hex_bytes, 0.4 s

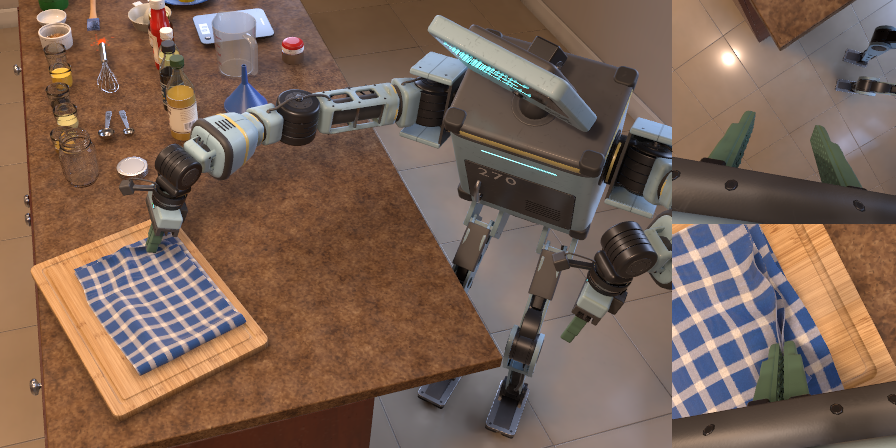R -348 1234 1248, -34 93 -12, -33 -1 94, 3. L 466 1132 972, -18 98 9, 47 1 88, 60. Camera 1273, 2 68 73, 100 -3 0

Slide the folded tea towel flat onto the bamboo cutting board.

8047E77F080B7FF7FFFD080080080080080080075C
